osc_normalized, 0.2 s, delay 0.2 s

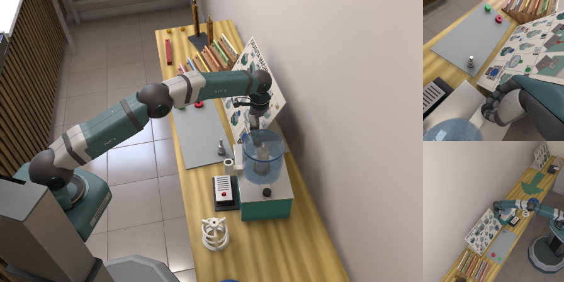R 516 -471 961, -54 -24 -81, 76 28 -59, 12, tips 15 34 124, 24 60 126, 7 61 125. Base. Camera -386 -654 1954, 63 25 -74, 31 -95 -6

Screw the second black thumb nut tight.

[0.001, -0.003, 0.002, 0.001, 0.004, -0.009, 1.00, 0.006, 0.000, 0.000, 0.000, 0.000, 0.000, 0.000, 0.000, 0.000, 0.000, 0.000, 0.000]
